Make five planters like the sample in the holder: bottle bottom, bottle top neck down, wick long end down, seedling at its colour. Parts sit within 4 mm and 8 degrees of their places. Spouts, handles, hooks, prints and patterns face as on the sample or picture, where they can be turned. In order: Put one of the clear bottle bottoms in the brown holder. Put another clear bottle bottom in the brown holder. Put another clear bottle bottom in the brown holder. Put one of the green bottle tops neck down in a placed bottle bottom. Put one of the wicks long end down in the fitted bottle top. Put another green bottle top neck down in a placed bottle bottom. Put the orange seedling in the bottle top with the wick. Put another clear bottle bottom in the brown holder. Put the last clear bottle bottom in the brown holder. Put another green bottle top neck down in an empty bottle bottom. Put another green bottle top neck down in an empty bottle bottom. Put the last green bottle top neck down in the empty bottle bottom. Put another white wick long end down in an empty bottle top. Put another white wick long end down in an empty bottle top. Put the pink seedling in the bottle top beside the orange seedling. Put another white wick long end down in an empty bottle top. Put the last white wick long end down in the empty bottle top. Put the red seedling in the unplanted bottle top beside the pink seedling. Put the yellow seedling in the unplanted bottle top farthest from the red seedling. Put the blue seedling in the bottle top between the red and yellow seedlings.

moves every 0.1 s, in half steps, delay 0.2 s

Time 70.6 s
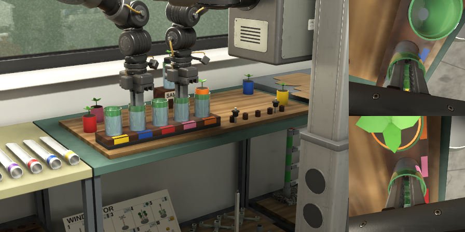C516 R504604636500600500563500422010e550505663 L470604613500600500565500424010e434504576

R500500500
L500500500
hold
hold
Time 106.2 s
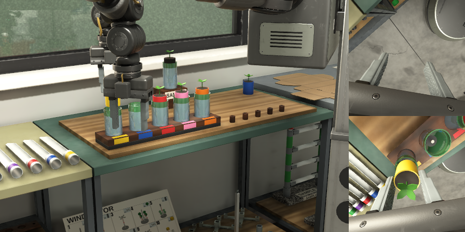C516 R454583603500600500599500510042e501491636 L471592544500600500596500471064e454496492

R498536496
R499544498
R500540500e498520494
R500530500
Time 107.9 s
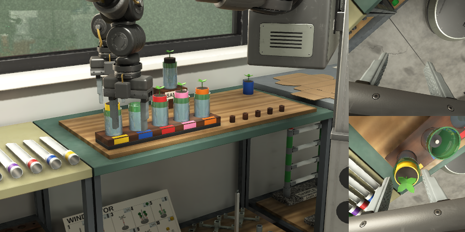C516 R453589602500600500599500510052e501496634 L471592544500600500596500471064e454496492

R501470502
R500484500
R500494500
hold
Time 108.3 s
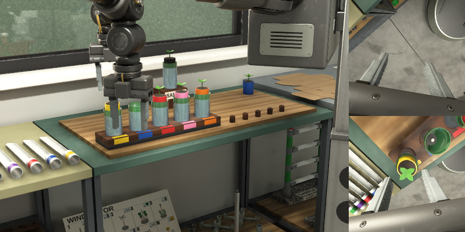C516 R453581603500600500599500511052e502490635 L471592544500600500596500471064e454496492

hold
hold
B500500495
B500500481
R501500502498502501500 B500500464
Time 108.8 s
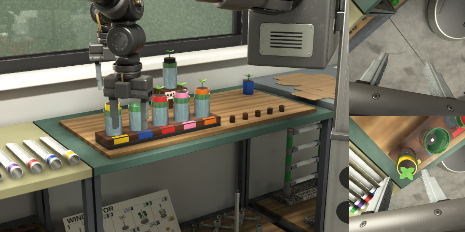C516 R453580603500600500599500510052e502489635 L471592544500600500596500471064e454496492

R502500506 B500500455
B500500461
B500500478
hold
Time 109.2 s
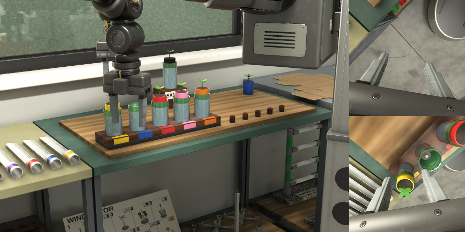C516 R458580616500600500600500499052e508489643 L469592555500600500592500462064e449496503

R498500490
hold
hold
hold
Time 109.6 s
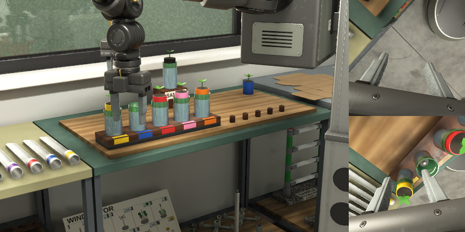C516 R459580618500600500600500497052e511489646 L469592558500600500592500460064e446496509

hold
hold
hold
hold
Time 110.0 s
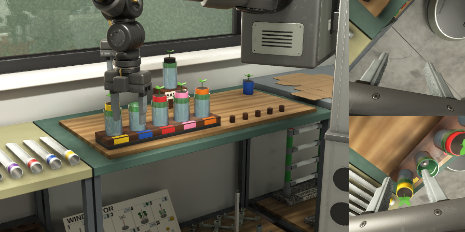C516 R459581619500600499600500497052e511490646 L469592558500600500592500460064e446496509

hold
R509494511500500500504
R521490524
R541492546
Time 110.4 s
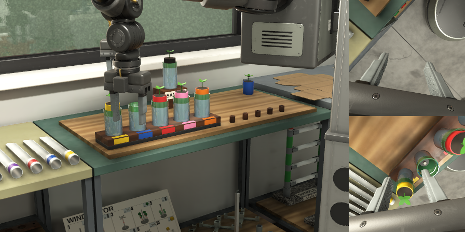C516 R459581619500600499600500497052e511490646 L469592558500600500592500460064e446496509

R559498566
R570502583
R574506588
R576508587e551488600
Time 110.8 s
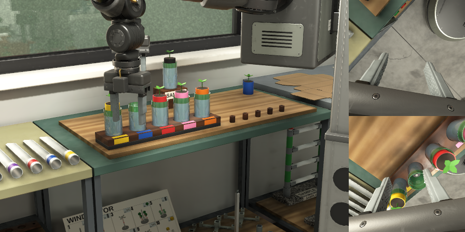C516 R468579629500600500600500497056e515487658 L469592558500600500592500460064e446496509

R576510583
R577510585
R578512586
R576512587
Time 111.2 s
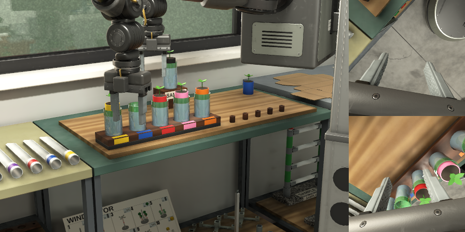C516 R483581647499600500600501497056e525485680 L469592558500600500592500460064e446496509

R576512587e571498574
R575512585e575496570
R574510584e577500565
R575512585e584508564
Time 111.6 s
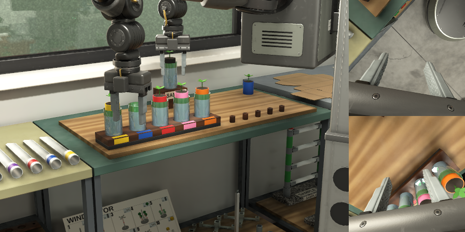C516 R499584664500600499600500497056e539485697 L469592558500600500592500460064e446496509

R575512585e585506557
R576514587
R575512585
R576512587e604530550
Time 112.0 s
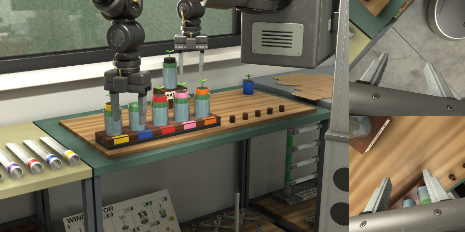C516 R515586682500600499600500497056e556486710 L469592558500600500592500460064e446496509

R575510585
R575512585502500499500
R576512587
R575512585
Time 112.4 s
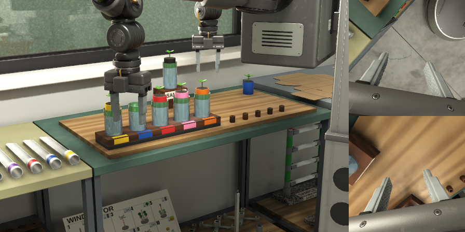C516 R530589699500600499600500498056e577491720 L469592558500600500592500460064e446496509

R575512585e599528514
R575512585
R575514585
R573512586
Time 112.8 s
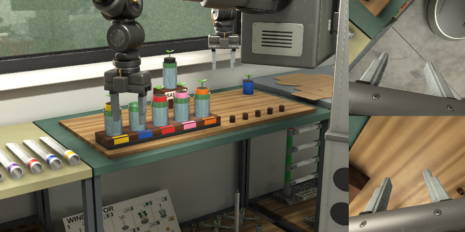C516 R546591717500600499600500498056e598495724 L469592558500600500592500460064e446496509

R573512584
R572514583
R570520579
R559522568
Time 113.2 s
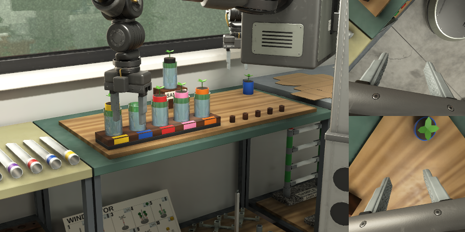C516 R561594735500600499600500498056e614500724 L469592558500600500592500460064e446496509

R547524554
R529522533
R516518517
R505508507
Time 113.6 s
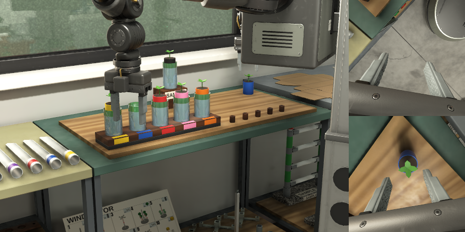C516 R573599747500600499600500498056e621503723 L469592558500600500592500460064e446496509

hold
R500500500
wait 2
R495500498
R492502497
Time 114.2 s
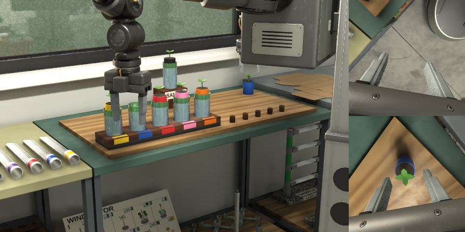C516 R574600749500600500600500498056e622504723 L469592558500600500592500460064e446496509

R492510497
R497522499
R500536500e494520500 Le499500498
R502544499
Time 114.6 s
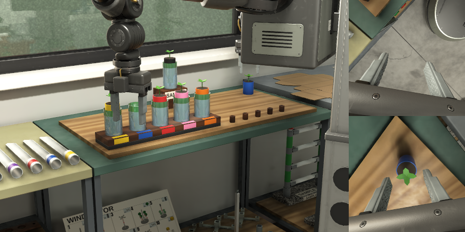C516 R573601748500600500600500498056e621504723 L469592558500600500592500460064e446496509

R502540499
R500530500
R500518500
R500510500
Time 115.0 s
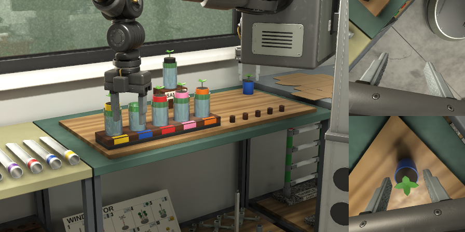C516 R573609748500600500600500498056e618508724 L469592558500600500592500460064e446496509

hold
hold
hold
R498498501500500500484
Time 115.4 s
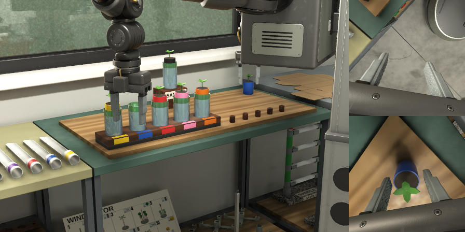C516 R573612748500600500600500498056e618509724 L469592558500600500592500460064e446496509

hold
R499500498
hold
hold
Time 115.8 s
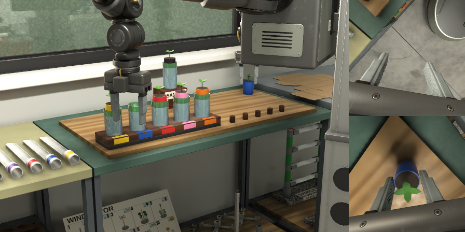C516 R573612749500600500600500498042e617509724 L469592558500600500592500460064e446496509

hold
R500486500
R500468500
R497446497
R488434488501502502500
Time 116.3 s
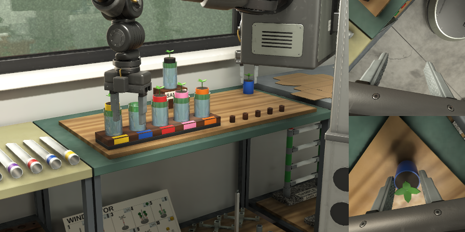C516 R573610749500600500600500498042e618508724 L469592558500600500592500460064e446496509

R464436467500506500500
R440448445500512500500
R423460431499514498500
R417466422500516500500
